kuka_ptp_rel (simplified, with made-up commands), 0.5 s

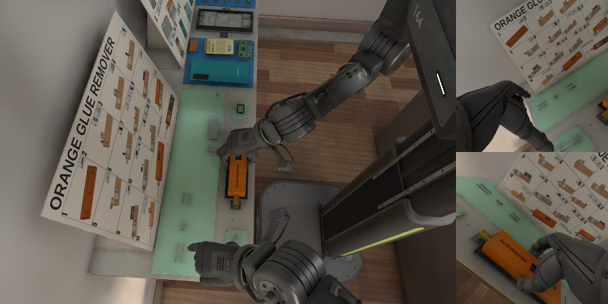R joints -10 6 -43 105 -29 -68 47, 348 -6 37, 0 0 -100, 100 0 0, 45, tips 12 10 104, 19 69 105, 5 68 105, -8 34 55, -18 33 50. L joints -11 54 -24 127 19 -53 55, 382 220 128, 0 -21 -98, -100 0 0, 60, tips 12 11 103, 13 -87 104, 5 -36 64, -8 -34 55, -18 -33 50. Torso joints 921. Base. Camera 369 298 687, 1 -45 -89, -100 -6 2

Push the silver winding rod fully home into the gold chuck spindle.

R: PTP_REL {A1 -0.18, A2 0.16, A3 0.09, A4 1.92, A5 0.44, A6 -1.29, A7 -0.84}
R: GRIP(45.6)
L: PTP_REL {A1 -3.01, A2 -1.61, A3 -0.91, A4 -3.09, A5 -4.71, A6 3.17, A7 -0.15}
L: GRIP(32.2)
L: SET_thumb({thumb_x 0.5, thumb_y -19.8, thumb_z -11.0})
L: SET_index({index_x 0.3, index_y 22.1, index_z -12.3})
